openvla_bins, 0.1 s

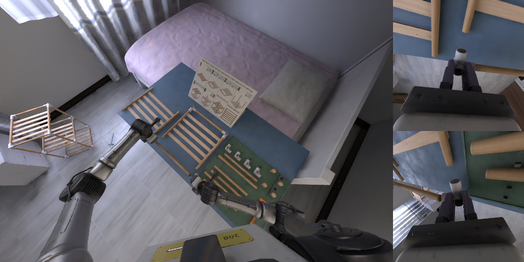R -8 287 766, -40 -3 92, 63 72 30, 20. L -277 49 825, 1 38 93, 75 61 -26, 20. Base. Camera 875, 0 -36 -93

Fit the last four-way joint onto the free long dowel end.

128 128 127 128 128 128 0 128 128 128 128 128 128 0 128 128 128
